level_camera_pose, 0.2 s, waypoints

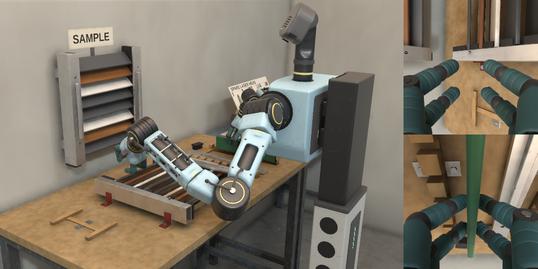R 148 617 1902, -28 94 19, -57 0 -82, 4, tips 19 -9 130, 19 11 131, -19 10 131, -19 -9 130. L -226 503 1347, -31 65 69, 60 70 -39, 26, tips 19 21 131, 19 -21 131, -19 -21 131, -19 21 131. Base. Camera 694, 0 29 96, 100 -1 0
R537654725472594519443500418004t500500500i500500500m500500500r500500500 L443626587469565569560570461026t500500500i500500500m500500500r500500500 B500500500

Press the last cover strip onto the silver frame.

R537655725472594519443500418000t500518490i500472482m500470480r500529481 Li500499500
